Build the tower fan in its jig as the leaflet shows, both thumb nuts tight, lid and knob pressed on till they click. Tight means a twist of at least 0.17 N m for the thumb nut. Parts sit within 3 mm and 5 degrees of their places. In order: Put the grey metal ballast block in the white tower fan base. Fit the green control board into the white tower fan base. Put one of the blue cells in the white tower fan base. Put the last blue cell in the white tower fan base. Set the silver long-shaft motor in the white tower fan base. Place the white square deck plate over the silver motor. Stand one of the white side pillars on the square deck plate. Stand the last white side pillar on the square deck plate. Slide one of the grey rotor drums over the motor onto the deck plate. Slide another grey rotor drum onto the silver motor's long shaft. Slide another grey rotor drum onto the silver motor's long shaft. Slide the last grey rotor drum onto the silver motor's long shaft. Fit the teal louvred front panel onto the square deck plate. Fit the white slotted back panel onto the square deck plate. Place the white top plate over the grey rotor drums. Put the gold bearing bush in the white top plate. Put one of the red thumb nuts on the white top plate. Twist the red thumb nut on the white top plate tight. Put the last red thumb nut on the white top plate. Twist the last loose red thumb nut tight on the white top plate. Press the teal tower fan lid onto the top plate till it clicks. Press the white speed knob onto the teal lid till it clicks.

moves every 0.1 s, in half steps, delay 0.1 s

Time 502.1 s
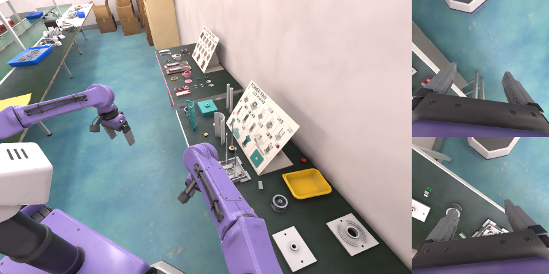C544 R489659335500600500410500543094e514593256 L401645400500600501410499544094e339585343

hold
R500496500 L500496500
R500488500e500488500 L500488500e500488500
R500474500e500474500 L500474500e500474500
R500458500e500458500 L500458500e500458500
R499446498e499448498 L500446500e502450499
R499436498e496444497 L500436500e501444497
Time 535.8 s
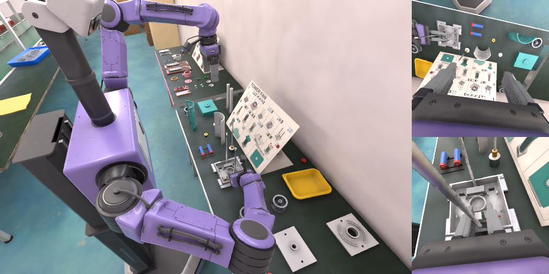C544 R519698390477564573595500530025e513615283 L499603446504600494471506596094e414542454

L547510430474514476500e505500497
L555506424471516470500e507498496
L561502418468516465500e509500495
L568498414470516460500e509498495
L574492413469512455500e509500495
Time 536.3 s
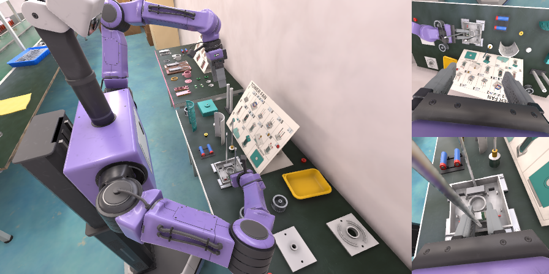C544 R519698390477564573595500530025e513615283 L510605431521594474485529594094e416542453

L580488415469510451500e511500494
L585480421469502446500e512500496
L587476429467494445500e514502497
L587474438464480449500e516504501
L585478451452462460500e522508507
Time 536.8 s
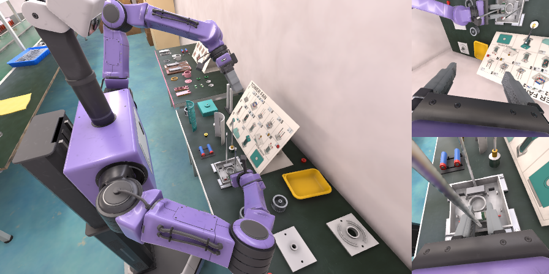C544 R519698390477564573595500530025e513615283 L525602416547577456502549587094e418542451

L576490469436442477500e525514516
L561508488421428501500e526520527
L543528504410422523500e525526534
L526544516405420539500e524528537
L514558527404420549500e521530541
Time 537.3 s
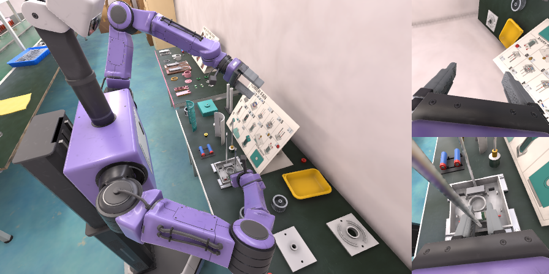C544 R518698390477564573595500530025e513615283 L540602409575547454476585547094e424546455

L505572536411420554500e519532540
L496588552424418558500e519532540
L482604568448420564500
L462610581477432568500e510526528
L442602583505454570500e506520520
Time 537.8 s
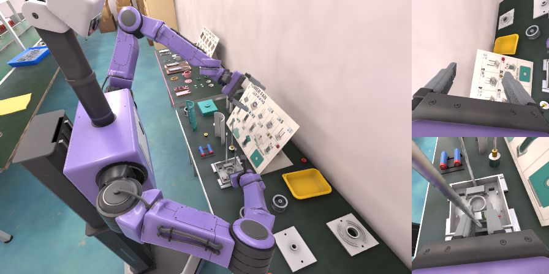C544 R518698390477564573595500530025e513615283 L541619419578557472437572472094e428552463

L427582575525480568500e502512512
L424556565533502562500e499504507
L424534558536518556500e498500501
L430516551533528550500e496496497
L433500544531534547500
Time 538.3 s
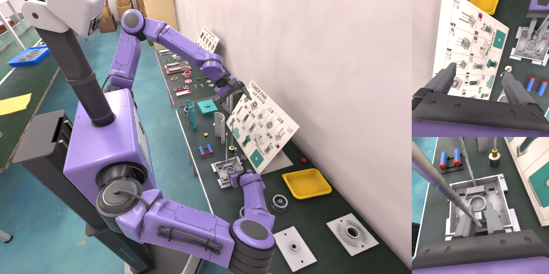C544 R518698390477564573595500530025e513615283 L526634434547588492414544475094e427553465

L436490538527538542500
L443484533522538538500
L450480529516538535500
L454478524511534530500
L459476521510532527500
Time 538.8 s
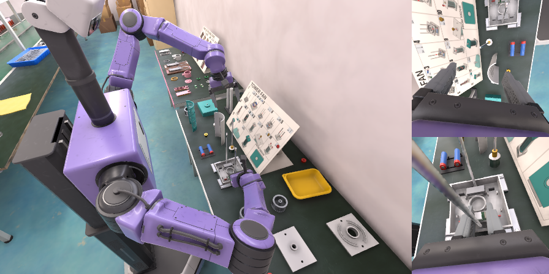C544 R518698390477564573595500530025e513615283 L514632440521598498402521502094e427553465

L464478517507528521500
L471478513505526518500
L476482510504520516500
L481486508502516512500
L487490505500512509500
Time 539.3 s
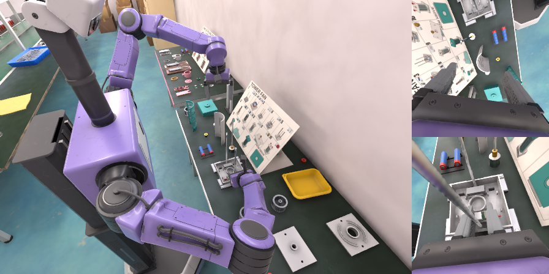C544 R518698390477564573595500530025e513615283 L506628443503600500403503523094e426552464

L493494504
L496496502
hold
hold
hold
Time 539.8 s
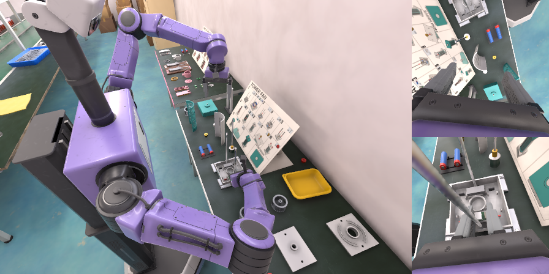C544 R518698390477564573595500530025e513615283 L505627444500600500404501527094e426552464

R500500500500500500514 L495520496502510499500
R501498497500500500509 L489544492505520497500
R507482487 L484574486508534494500e503510510
R509464475 L480590483510540493500e506512511
R515452456 L478598480509546491500e509514513
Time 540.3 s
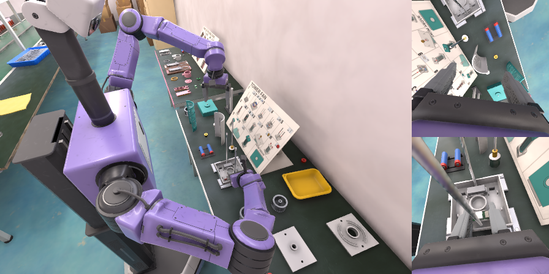C544 R519697389477564573595500530034e513615282 L503634443502600502408501539094e426553465

R518452443500502500500 L475600479509546491500e514516513
R529458430500510500500 L475602479509548491500e519518510
R543462423500522500500 L478604480509548491500e525518505
R554470415501532502500 L478604480509548491500
R562474411501540502500 L477602478509548491500
